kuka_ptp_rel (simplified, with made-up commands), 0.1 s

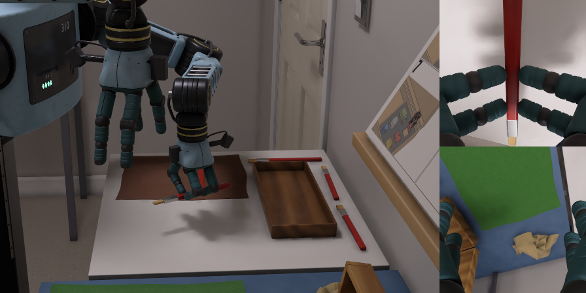R joints -12 127 25 106 127 -89 -62, 414 -328 323, 0 0 -100, 0 100 0, 112, tips 19 -66 131, 19 66 131, -19 66 131, -19 -66 131. L joints 63 27 -81 110 -114 94 36, 385 38 53, 1 -1 -100, 72 -70 2, 8, tips 19 12 108, 19 -13 108, -19 -12 108, -19 12 108. Torso joints 663. Base. Camera 778 -1172 678, -25 89 -37, 96 27 1

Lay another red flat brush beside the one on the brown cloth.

L: PTP_REL {A1 -1.46, A2 4.89, A3 1.00, A4 3.85, A5 -0.11, A6 -0.36, A7 4.87}
L: GRIP(4.4)
